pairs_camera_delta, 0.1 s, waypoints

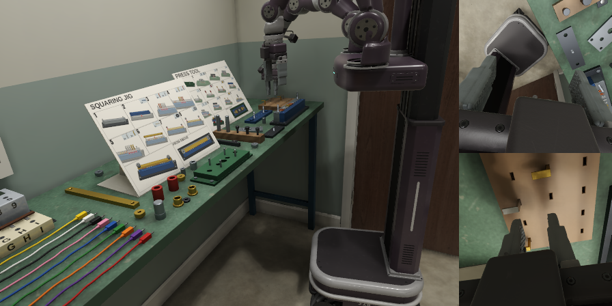R 230 -324 1742, 10 93 34, 86 9 -51, 31. L 162 -261 1153, 9 92 38, -34 -33 88, 94. Base. Camera 1263, -8 -92 -37

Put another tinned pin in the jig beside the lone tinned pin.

R: position x=-10 y=+2 z=+21 rotation rx=+1.3 ry=-0.3 rz=+1.5 | L: position x=+0 y=+0 z=+0 rotation rx=-0.1 ry=+0.3 rz=+0.1 | base forward=+0 left=+0 turn_left=+0.0
